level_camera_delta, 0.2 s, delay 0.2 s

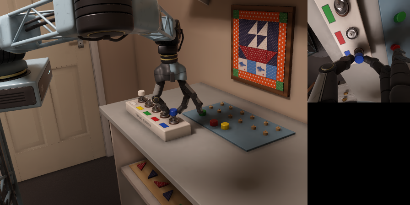R 33 439 1110, 0 100 0, 100 0 7, 24, tips 0 -24 176, 30 106 172, 0 23 178, -30 94 176. Base. Camera 541, -3 35 94, 100 8 0

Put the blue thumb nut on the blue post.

R498500501500576500485t500509497i500503498m500483494r500500500 B500500500
